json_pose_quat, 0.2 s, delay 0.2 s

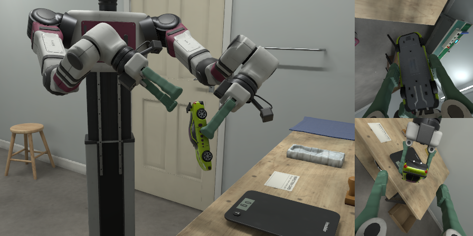R 583 121 1162, 37 72 -59, 90 -12 42, 100. L 625 190 1092, 23 -68 -70, 90 -13 42, 60. Camera 1306 -39 1295, -95 23 -23, 23 97 2
{"right": {"position": [0.583, 0.121, 1.162], "rotation": [0.125, -0.608, -0.651, -0.438], "gripper": 0.100}, "left": {"position": [0.625, 0.190, 1.092], "rotation": [0.371, 0.741, 0.546, -0.119], "gripper": 0.060}}

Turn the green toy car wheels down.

{"right": {"position": [0.606, 0.163, 1.127], "rotation": [0.131, -0.606, -0.648, -0.443], "gripper": 0.088}, "left": {"gripper": 0.051}}
